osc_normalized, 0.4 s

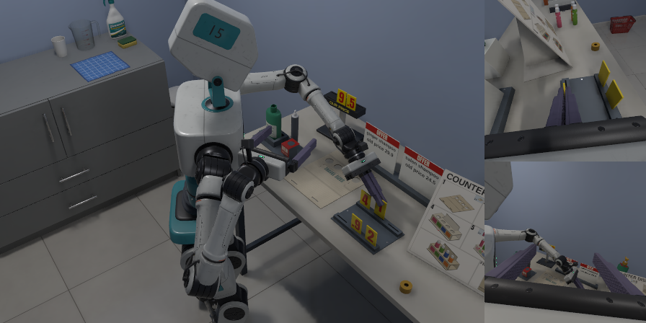R 270 -250 480, 59 81 -7, 81 -59 4, 128. L 607 -126 88, 41 -67 -61, -86 -52 0, 3. Base. Camera 115 -1384 1323, 1 78 -63, 100 -5 -4

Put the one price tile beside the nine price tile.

[0.000, 0.000, 0.000, 0.000, 0.000, 0.000, -1.00, 0.046, 0.292, 0.294, 0.008, 0.001, 0.026, 1.00, 0.000, 0.000, 0.000]
